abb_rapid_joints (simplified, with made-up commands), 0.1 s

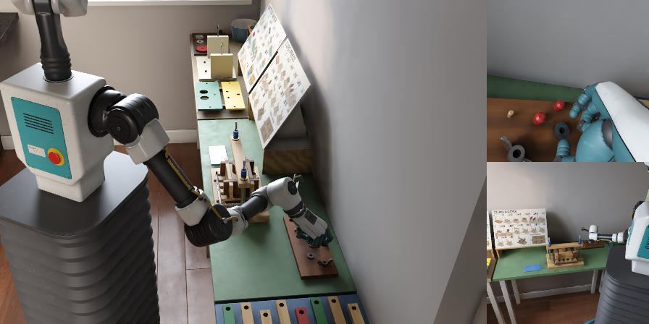R joints -4 36 78 -1 -71 95, 341 -586 32, 8 0 -100, 0 -100 0, 19, tips 16 23 107, 17 71 107, 6 44 74, -10 40 66, -22 39 60. Torso joints 440. Base. Camera -898 -841 1195, 76 31 -57, 40 -92 3
MoveAbsJ [-3.8,36.0,78.2,-1.4,-71.3,95.4], v10, fine, tool0;
g_MoveTo 19.0;
Set_thumb [16.5,23.2,106.6];
Set_index [16.8,70.5,107.4];
Set_middle [6.0,43.7,74.4];
Set_ring [-9.6,40.1,65.9];
Set_little [-21.5,39.0,59.8];
Set_torso [439.7];
Set_base [0.0,0.0,0.0];

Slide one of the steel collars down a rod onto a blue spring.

MoveAbsJ [-2.4,34.3,74.8,-3.2,-69.1,95.6], v150, fine, tool0;
g_MoveTo 18.8;
Set_thumb [16.5,23.0,106.7];
Set_index [16.4,70.6,107.4];
Set_middle [6.0,43.8,74.7];
Set_ring [-9.7,40.2,65.6];
Set_little [-21.4,39.0,59.9];
Set_base [0.1,0.0,0.0];
